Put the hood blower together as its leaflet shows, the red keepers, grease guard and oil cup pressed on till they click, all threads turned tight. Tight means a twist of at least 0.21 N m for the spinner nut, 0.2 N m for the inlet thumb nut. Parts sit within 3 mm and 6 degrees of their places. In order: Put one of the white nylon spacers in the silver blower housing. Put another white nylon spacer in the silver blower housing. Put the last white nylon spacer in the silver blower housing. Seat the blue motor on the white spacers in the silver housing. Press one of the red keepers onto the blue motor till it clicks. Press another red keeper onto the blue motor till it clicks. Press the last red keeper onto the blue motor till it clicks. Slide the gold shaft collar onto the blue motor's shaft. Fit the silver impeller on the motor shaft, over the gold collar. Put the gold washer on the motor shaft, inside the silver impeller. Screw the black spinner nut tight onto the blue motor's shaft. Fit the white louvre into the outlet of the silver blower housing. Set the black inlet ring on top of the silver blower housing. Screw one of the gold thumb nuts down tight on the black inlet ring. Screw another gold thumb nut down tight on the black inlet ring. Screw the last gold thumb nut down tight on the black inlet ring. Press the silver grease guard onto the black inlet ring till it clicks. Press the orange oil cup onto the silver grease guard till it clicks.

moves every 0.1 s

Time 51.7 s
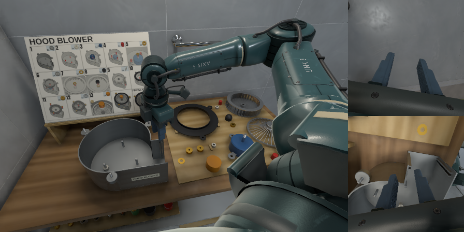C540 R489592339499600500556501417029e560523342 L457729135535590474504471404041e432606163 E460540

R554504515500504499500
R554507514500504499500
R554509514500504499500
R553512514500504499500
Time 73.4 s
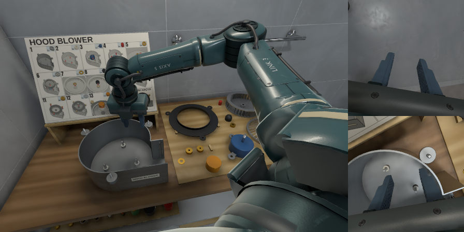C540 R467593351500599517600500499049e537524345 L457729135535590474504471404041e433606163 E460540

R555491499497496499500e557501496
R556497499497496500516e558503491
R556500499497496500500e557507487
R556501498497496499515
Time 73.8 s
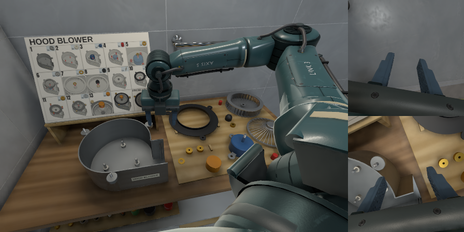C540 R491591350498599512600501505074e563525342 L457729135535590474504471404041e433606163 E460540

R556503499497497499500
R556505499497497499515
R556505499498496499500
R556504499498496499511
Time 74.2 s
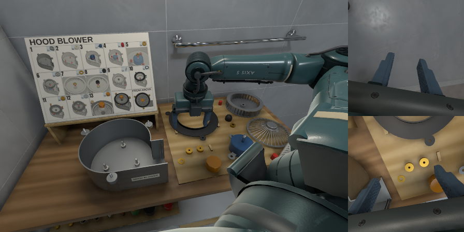C540 R515592350498600509599501511098e587533330 L457729135535590474504471404041e433606163 E460540

R556504499497497499500
R556505498497497498500
R556506498497496498500e532523457
R555507498497496499500e527523456
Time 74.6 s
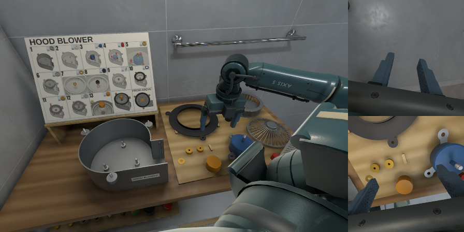C540 R540594349499600504599501517101e604543312 L457729135535590474504471404041e433606163 E460540

R556507499497496499500e521522457
R554507499498497498500
R545509499498497499500
R534510499498498499500
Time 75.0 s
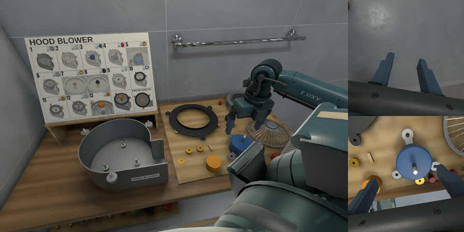C540 R560598348499600500598501522101e611551295 L457729135535590474504471404041e433606163 E460540

R519506500499499499500
R506502500
hold
hold
hold
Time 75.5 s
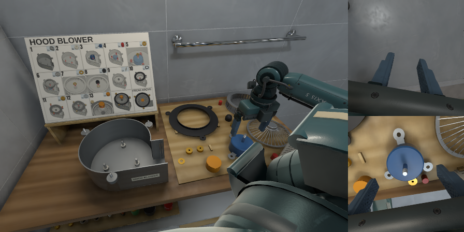C540 R564599348500600500597500522101e612551292 L457729135535590474504471404041e433606163 E460540

R500513500
R499525500e500502499
R499531500e500503499
R499531500e500501500
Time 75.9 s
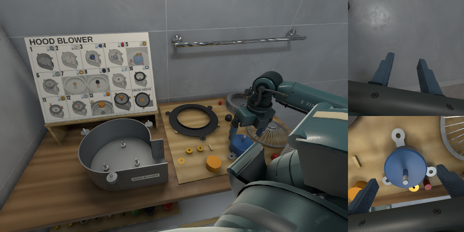C540 R563608348500600500597500522101e612551291 L457729135535590474503471404041e433606163 E460540

R500528500e500498502
R500522500e499499503
R500513500e499500502
Re500501500
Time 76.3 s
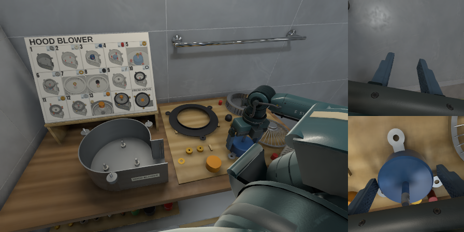C540 R563618348500600500597500522101e612551292 L457729135535590474504471404041e433606163 E460540

hold
hold
hold
R500500500500500500471
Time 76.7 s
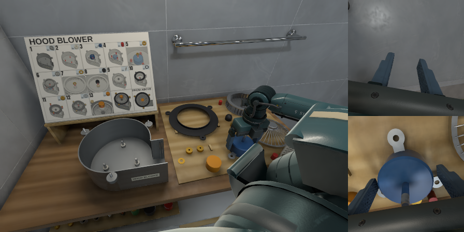C540 R563617348500600500597500522101e612551292 L457729135535590474504471404041e432606163 E460540

hold
hold
hold
hold
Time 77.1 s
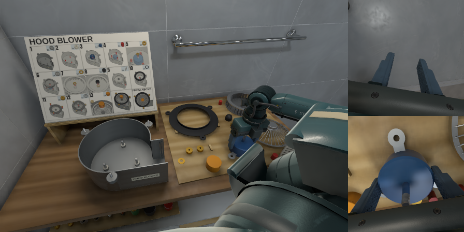C540 R563617348500600500597500522083e612551292 L457729135535590474504471404041e432606163 E460540

hold
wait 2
R494488500
R485475499
R470466498
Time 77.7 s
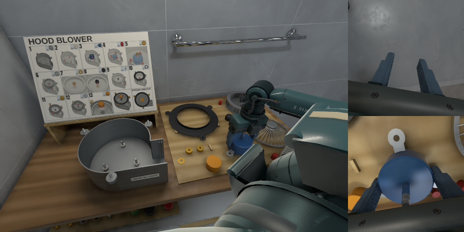C540 R560613348500600499598500522083e611550293 L457728134535590474504471404041e432605163 E460540

R460463496e491495525
R454466496e487493533
R452471496
R450475495
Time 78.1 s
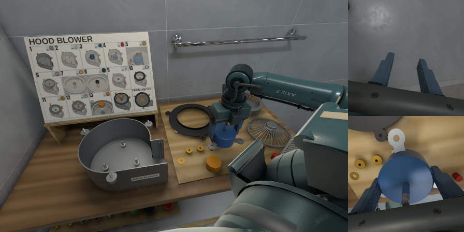C540 R539599346500600500598500522083e606546307 L457729135535590474504471404041e432606163 E460540

R450476495501501501500
R450479494
R448480494
R448480495
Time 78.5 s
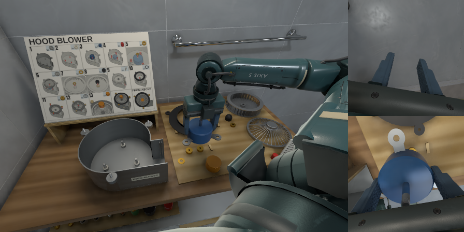C540 R517591343500600500598500521083e593536325 L457729135535590474504471404041e432606163 E460540

R449481495e455473533
R448483495e452472529
R448485495500501501500e450475524
R448486494e449477519
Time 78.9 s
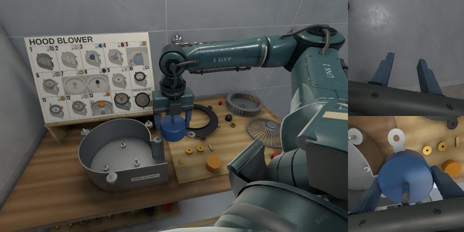C540 R498587341500600500598500520083e572525338 L457729135535590474504471404041e433606163 E460540

R448488495
R447491495
R446495495
R447501495
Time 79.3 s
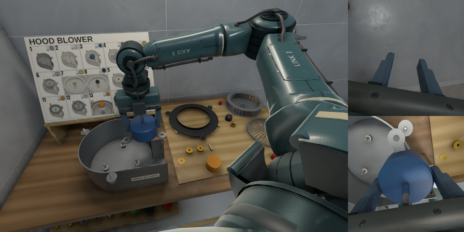C540 R472585339500600501598500520083e549519344 L457729135535590474503471404041e432606163 E460540

R449507495501501501500
R455517496e453505500
R461526497e457509498
R474530498e471514499
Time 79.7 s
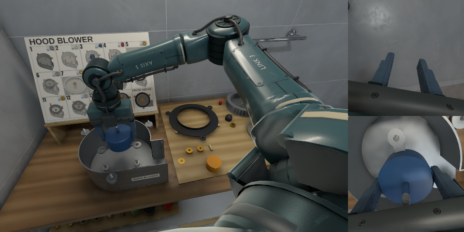C540 R453595336500600501598500519083e527521344 L457729135535590474504471404041e433606163 E460540

R487526500e484515500
R496514501e494507500
R499502502e499501500
Re500498500
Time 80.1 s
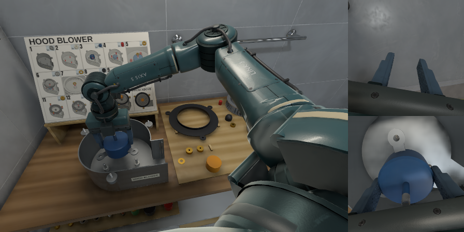C540 R451601336500600501598500519083e523525344 L457729135535590474503471404041e432606163 E460540

hold
hold
R500505500
R500513500500501500500
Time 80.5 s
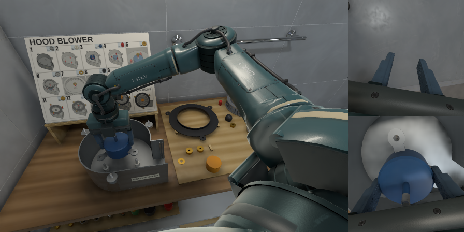C540 R451604337500600501598500519083e522526344 L457729135535590474504471404041e433606163 E460540

R500516499
R500512499
R500505499500500499500
hold
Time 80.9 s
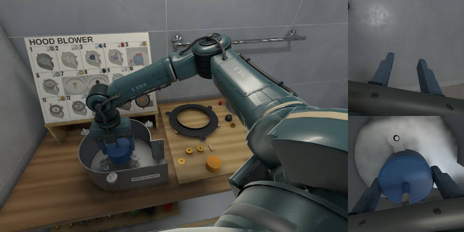C540 R451610337501600501598499518083e521530344 L457729135535590474504471404041e433606163 E460540

hold
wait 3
R500498500
R500500500
R500502500
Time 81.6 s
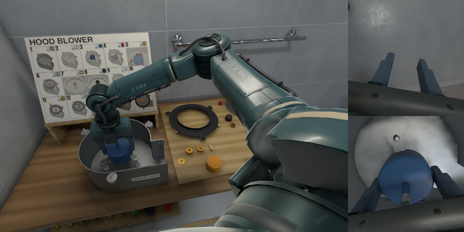C540 R451610337501600501598499518083e521530344 L457729135535590474504471404041e433606163 E460540

R500501499
R501501499
R501502499
R501504499500500500500
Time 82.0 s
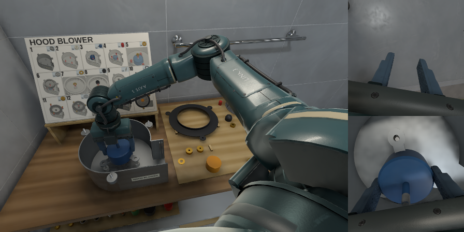C540 R450611337500600501598499518083e520531344 L457729135535590474504471404041e433606164 E460540

R501497499
hold
R500496500
hold
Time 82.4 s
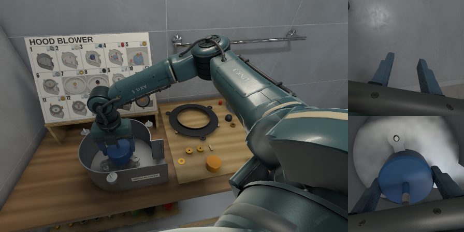C540 R451611337500600501598499518083e521531344 L457729135535590474504471404041e433606163 E460540

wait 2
R500498500
R500499500
R500499500
R499499500
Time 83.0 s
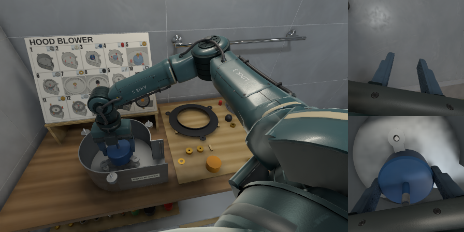C540 R451612337500600501598500519083e521531344 L457729135535590474504471404041e433606163 E460540

R499498500
R500496499
hold
R501496499
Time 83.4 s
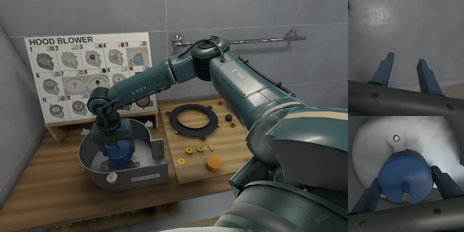C540 R451612336500600501598499518083e520531344 L457729135535590474504471404041e433606163 E460540

hold
R501496500
R501496501
hold
R500496501
